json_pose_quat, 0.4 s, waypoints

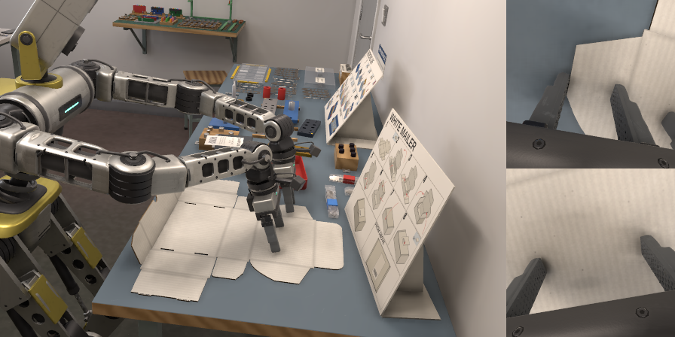R 626 -59 17, 32 0 -95, -1 -100 0, 100. L 648 98 17, 24 -10 -96, -1 -99 11, 45. Base. Camera 654 -1107 677, -8 90 -43, 99 12 7
{"right": {"position": [0.626, -0.059, 0.017], "rotation": [0.001, 0.987, -0.003, 0.162], "gripper": 0.100}, "left": {"position": [0.648, 0.098, 0.017], "rotation": [0.053, 0.991, 0.001, 0.123], "gripper": 0.045}, "base": [0.000, 0.000, 0.000]}

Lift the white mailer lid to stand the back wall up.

{"right": {"position": [0.627, -0.056, 0.002], "rotation": [-0.001, 0.988, -0.002, 0.157]}, "left": {"position": [0.650, 0.087, 0.023], "rotation": [0.052, 0.991, 0.001, 0.122], "gripper": 0.044}}
